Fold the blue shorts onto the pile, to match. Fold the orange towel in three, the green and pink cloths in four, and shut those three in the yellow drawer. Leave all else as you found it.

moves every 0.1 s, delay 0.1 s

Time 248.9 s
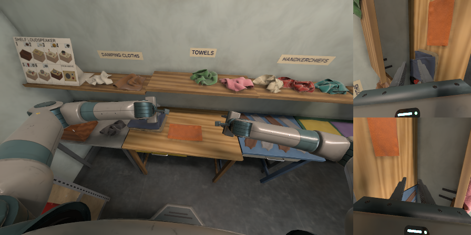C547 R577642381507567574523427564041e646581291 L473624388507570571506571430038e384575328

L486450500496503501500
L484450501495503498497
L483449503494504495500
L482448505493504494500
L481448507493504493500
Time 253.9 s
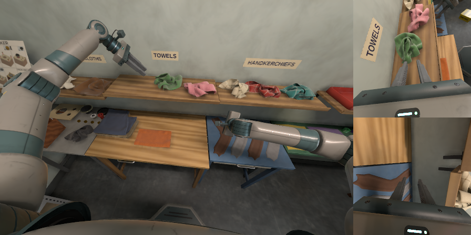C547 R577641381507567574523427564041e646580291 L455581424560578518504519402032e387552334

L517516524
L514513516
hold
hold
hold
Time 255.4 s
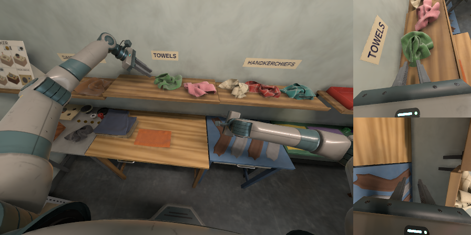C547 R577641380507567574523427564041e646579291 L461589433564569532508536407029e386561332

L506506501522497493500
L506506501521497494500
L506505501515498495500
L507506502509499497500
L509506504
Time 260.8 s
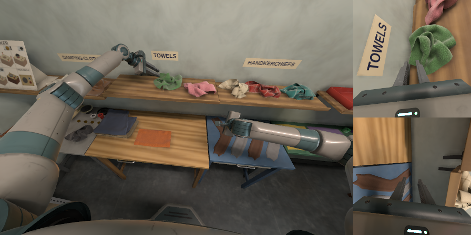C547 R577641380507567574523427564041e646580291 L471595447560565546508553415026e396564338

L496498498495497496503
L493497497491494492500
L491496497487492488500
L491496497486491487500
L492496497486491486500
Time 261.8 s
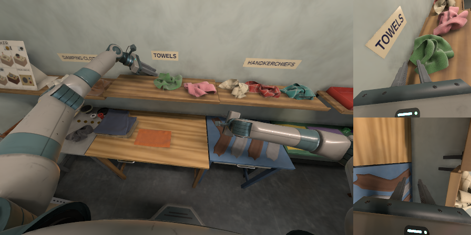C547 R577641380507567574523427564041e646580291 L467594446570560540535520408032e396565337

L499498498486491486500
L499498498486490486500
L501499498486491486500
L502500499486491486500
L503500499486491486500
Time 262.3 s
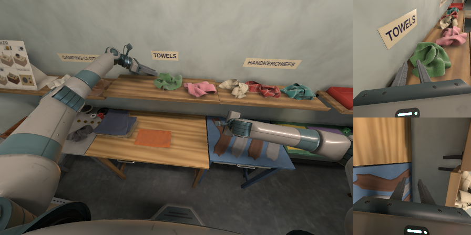C547 R577641380507567574523427564041e646580291 L467594446576553537549491413032e397568337

L504500499486491486500
L504501499486491486500
L505501499486491486500
L505500499486491486500
L506501499486491487500
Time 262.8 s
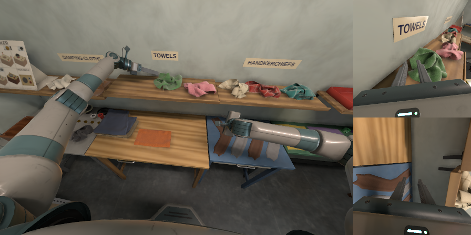C547 R577641380507567574523427564041e646580291 L468594446581545538555465424032e398571337

L506501500490493491500
L507501500
L508502501498499498500
L509503502
L510504503
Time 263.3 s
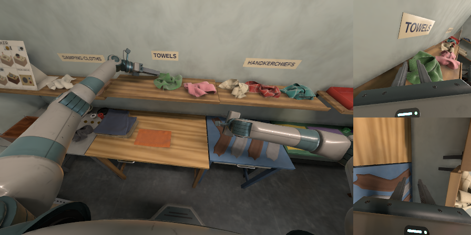C547 R577641380507567574523427564041e646580291 L471596447582542538556454431032e398573337

L511504504
L512505504
L512505504
hold
L505501500
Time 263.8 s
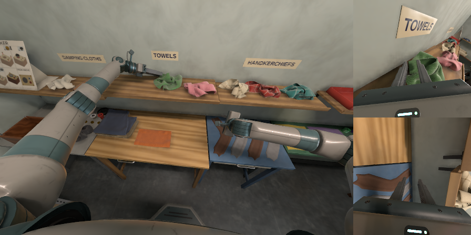C547 R577641380507567574523427564041e646580291 L475598449583542538555454431032e403574339

hold
hold
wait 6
L499499498
L498499499
L497500500
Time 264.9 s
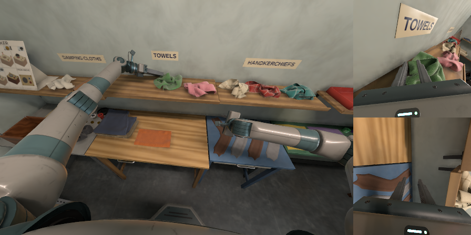C547 R577641380507567574523427564041e646580291 L476598449582542538555454431032e405574339

hold
L499501500
L502502500
L504503500
L506503500
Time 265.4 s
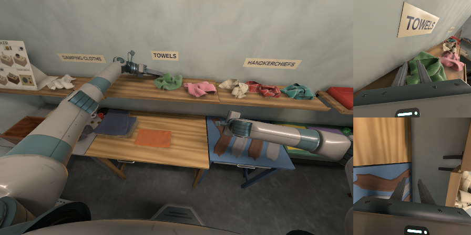C547 R577641380507567574523427564041e646580291 L475599450582542538555454431032e405574339

L506503500
L507502499500500500495
L506501498
L504499497500500500495
L503498497
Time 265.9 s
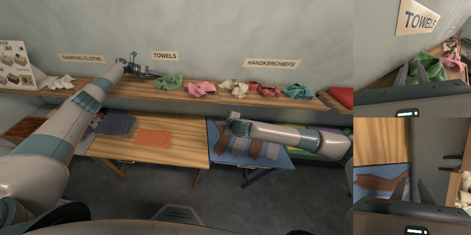C547 R577641380507567574523427564041e646580291 L478601451582542538555454431022e408575340

L502497496500499500494
L502497496
L502497495500500500484e500497500
L504496494
L504495494
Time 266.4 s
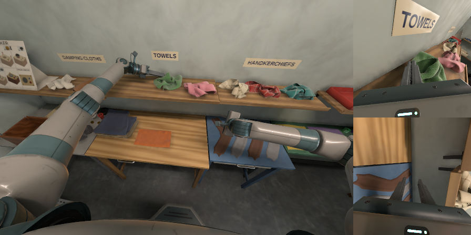C547 R577641380507567574523427564041e646580291 L479600450582542538556454431003e406575340

hold
hold
L500498497
hold
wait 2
R499499494500500501500 L497490496502500502500
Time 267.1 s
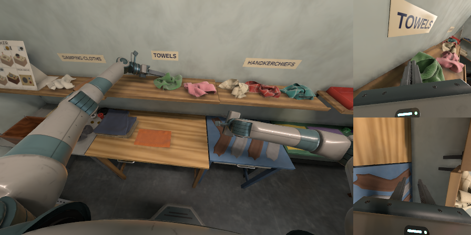C547 R577641380507567574523427564041e646580291 L480599449582542538556454431003e405574339

R498499489500499502500 L495481493503501504500
R497499484499499503500 L493471490505502505500
R496499482499498504500 L493466487506503506500
R496499481498498506500 L494461484507504508500
R495500480498497507500 L495456481509505511500
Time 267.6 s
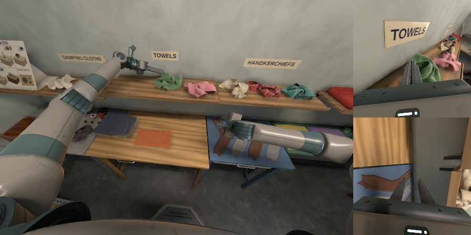C547 R576641376504568574525428565041e647580289 L478591446581545539557461428003e400571338

R493500479498497509500 L496450478510505513500e479465496
R493499478498497509500 L496446475511505514500
R492499478498496510500 L496445473511505514500
R492498478498496510500 L496445472511506514500
R493499479498496510500 L497447473511506513500
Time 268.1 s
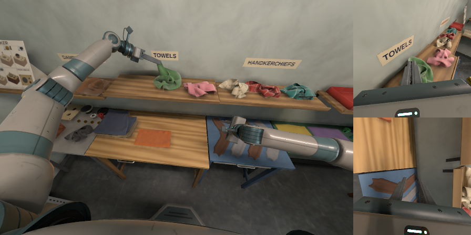C547 R573641368493570571530433568041e652579282 L476571438574553541557481420003e391558336

R494498481498497509500 L498448474510505512500
R495498482497497509500 L500450475509505511500
R495496482497497509500 L501451474509504511500e495467497
R495495482498496509500 L503451474509505511500e497465497
R496495482498496509500 L504452473509504511500e498466497
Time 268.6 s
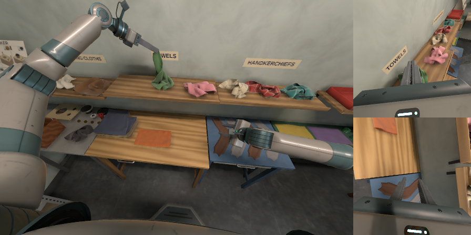C547 R571641361481570568535440572041e656577274 L476552428568559544553501415003e386546333

R495495483498496509500 L505453473509504511500
R496495484498497509500 L505456472509504511500
R495496485498497509500 L506459472509505511500
R495496486498497509500 L506461471509505511500
R494497487498497509500 L506463469508504510500
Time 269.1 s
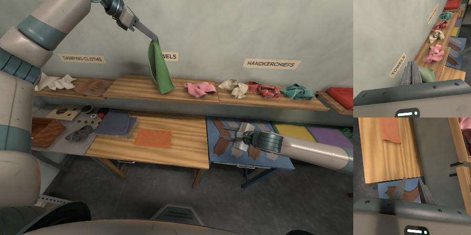C547 R569640355469569565539447575041e660574267 L478535418562563547547519414003e385534332

R494498488498497508500 L507464467507503508500
R493499488498497508500 L508465465506503507500
R492499489498497507500 L510465463505503506500e503473494
R492499489498497507500 L511466462505503506500
R492499490498497507500 L512468461505502506500
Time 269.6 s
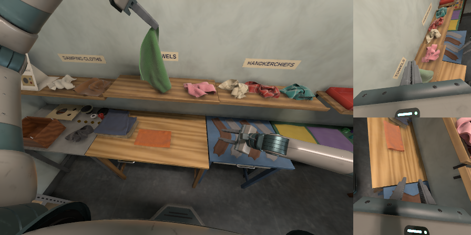C547 R567639351458567562542454578041e662572262 L482519404556565551540533414003e385521329

R492499490498497508500 L513471461505502506500
R492499491499497508500 L514475461505502507500
R492500491498497507500 L514481462505503507500
R493499491498497507500 L514487462505503506500
R493499492498498507500 L513494463504503505500
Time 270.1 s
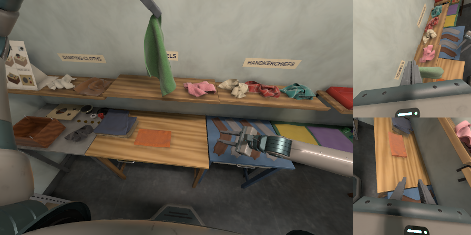C547 R564639348450564558543459581041e663571260 L487510391552566554534541416003e386513328

R494498492499498507500 L512500464503502504500
R494497491499498506500 L512505464503502504500
R494496491499498506500 L513510463e501492497
R494495491499498506500 L513515463503502504500
R495495492499498506500 L513518464
